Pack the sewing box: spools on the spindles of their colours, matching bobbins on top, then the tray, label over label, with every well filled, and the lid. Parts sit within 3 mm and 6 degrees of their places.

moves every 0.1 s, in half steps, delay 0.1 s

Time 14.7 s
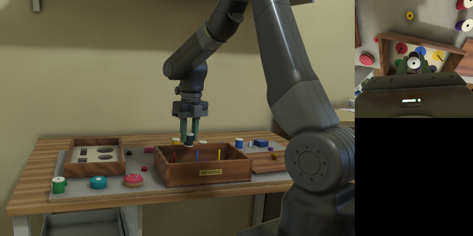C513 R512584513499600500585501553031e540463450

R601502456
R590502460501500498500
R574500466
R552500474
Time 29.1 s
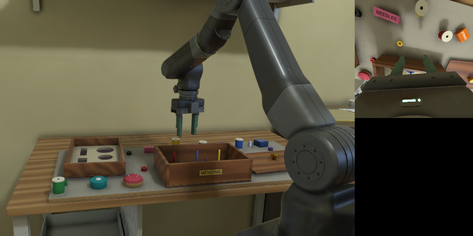C513 R507586541500600499585500553050e535475466

R468522599
R470520585
R477516570
R485508549
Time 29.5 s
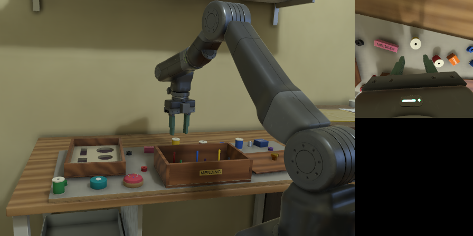C513 R501591561500600499585500553050e529491480

R493506530
R496502512
hold
hold
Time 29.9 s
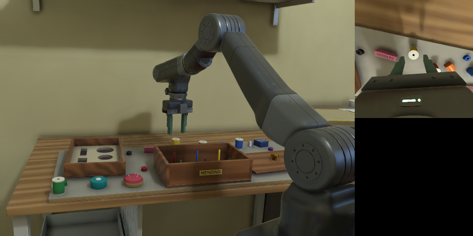C513 R499592567500600500585500553050e527498485

hold
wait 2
R500514500
R500532500
R498544499
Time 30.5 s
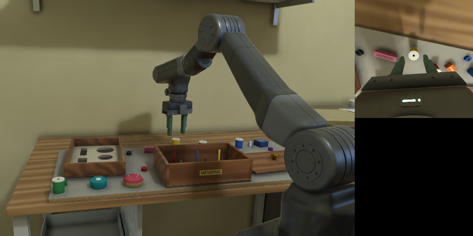C513 R499594567500600500585500553050e527498486

R500544497
R500534497
R501522498502500501476
R501512498
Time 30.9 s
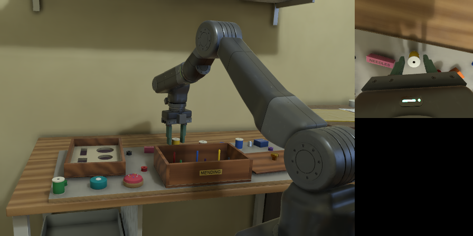C513 R499603567500600500585500553050e526502488

hold
hold
hold
hold
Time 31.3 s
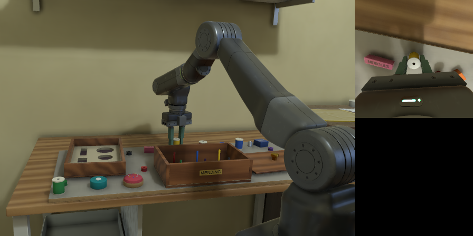C513 R499604567500600500585500553031e526503488

hold
hold
R504490495500500500490
R508480489500500500490
R518464476500500500490
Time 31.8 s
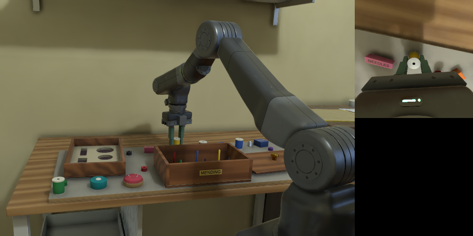C513 R499603566500600500585500553031e526502488

R528454463
R540446447
R550446435
R557450425
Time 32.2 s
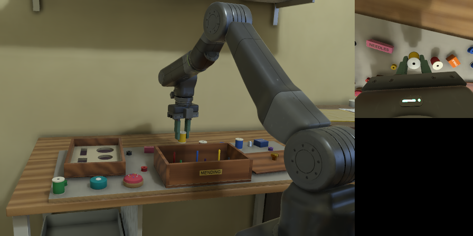C513 R506594557499600500585500553031e530491482

R562458422
R566468417
R565476414
R565484414
